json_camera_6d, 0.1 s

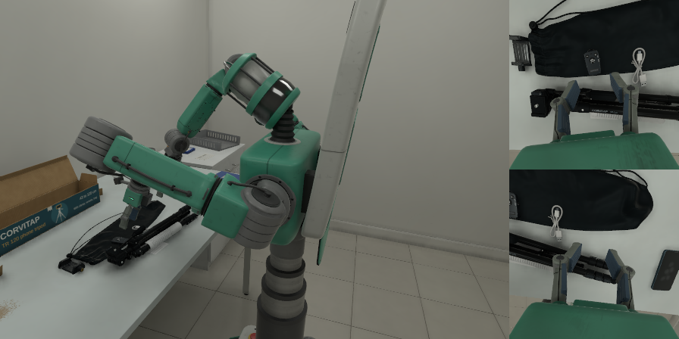R -350 85 1310, -32 87 38, 29 -29 91, 42. L -425 173 1144, -38 85 35, 17 -31 94, 51. Base. Camera 638, 5 -95 -32
{"right": {"position": [-0.350, 0.085, 1.310], "rotation": [-0.900, -0.406, 0.157, 0.292, -0.293, 0.910], "gripper": 0.042}, "left": {"position": [-0.425, 0.173, 1.144], "rotation": [-0.908, -0.418, 0.026, 0.169, -0.308, 0.936], "gripper": 0.051}, "base": [0.000, 0.000, 0.000]}

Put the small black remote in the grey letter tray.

{"right": {"position": [-0.350, 0.085, 1.310], "rotation": [-0.900, -0.406, 0.157, 0.292, -0.294, 0.910], "gripper": 0.042}, "left": {"position": [-0.426, 0.176, 1.145], "rotation": [-0.908, -0.417, 0.026, 0.169, -0.308, 0.936], "gripper": 0.051}, "base": [0.000, 0.000, 0.000]}
